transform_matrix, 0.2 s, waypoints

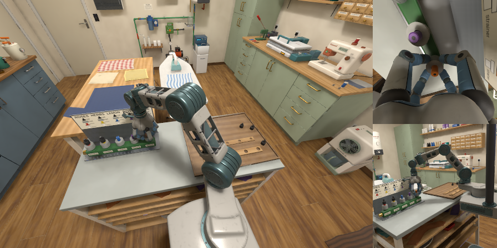R 554 248 98, 0 0 -100, 34 -94 0, 36, tips 0 -27 157, 27 0 157, 0 28 156, -28 0 157. Base. Head -13 46. Camera 19 146 704, 68 -16 -72, -23 -97 0
matrix: 0.942 0.335 0.001 0.554 0.335 -0.942 -0.001 0.248 0.000 0.001 -1.000 0.098; gripper: 0.036; thumb: 0.000 -0.027 0.157; index: 0.027 0.000 0.157; middle: 0.000 0.028 0.156; ring: -0.028 0.000 0.157
base: 0.000 0.000 0.000
head: -0.228 0.799

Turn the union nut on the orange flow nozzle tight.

matrix: 0.999 0.045 0.000 0.553 0.045 -0.999 -0.001 0.247 0.000 0.001 -1.000 0.099; gripper: 0.040; thumb: 0.000 -0.030 0.157; index: 0.030 0.000 0.157; middle: 0.000 0.031 0.156; ring: -0.031 0.000 0.157
